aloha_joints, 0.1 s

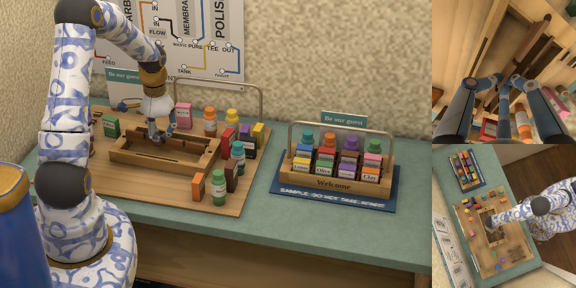R joints -9 33 -16 106 14 41 -13, 520 -25 73, 3 1 -100, 100 -5 3, 1, tips 0 -12 146, 4 4 146, -6 4 144. Torso joints 536. Base. Camera -830 -599 1091, 78 24 -58, 27 -96 -3
[-0.151, 0.579, -0.272, 1.850, 0.252, 0.716, -0.219, 0.00, 0.000, -0.012, 0.146, 0.004, 0.004, 0.146, -0.006, 0.004, 0.144, 0.536, 0.000, 0.000, 0.000]

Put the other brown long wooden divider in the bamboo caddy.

[-0.160, 0.578, -0.275, 1.858, 0.247, 0.705, -0.211, 0.14, 0.000, 0.010, 0.132, -0.020, -0.012, 0.124, 0.018, -0.010, 0.125, 0.536, 0.000, 0.000, 0.000]
